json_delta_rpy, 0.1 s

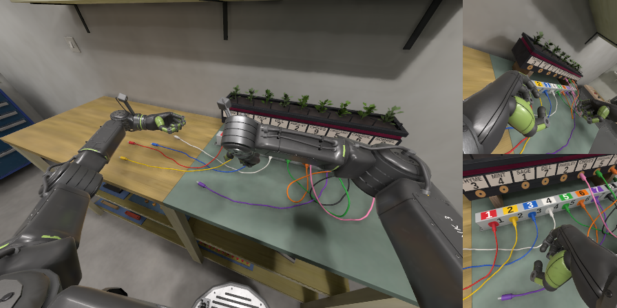R 474 83 142, 20 49 -85, 67 -70 -25, 9, tips 18 30 106, 18 64 108, 7 43 74, -10 40 66, -21 39 59. L 563 309 175, -34 -92 -21, -94 35 -1, 9, tips 18 -30 106, 18 -64 108, 6 -43 74, -10 -40 66, -21 -39 59. Base. Camera 105 19 505, 72 14 -68, 20 -98 0

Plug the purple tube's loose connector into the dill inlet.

{"right": {"position": {"x": -7.4, "y": 18.7, "z": -9.2}, "rotation": {"roll": -1.5, "pitch": -0.4, "yaw": 4.1}}, "left": {"grip": 0.10}}
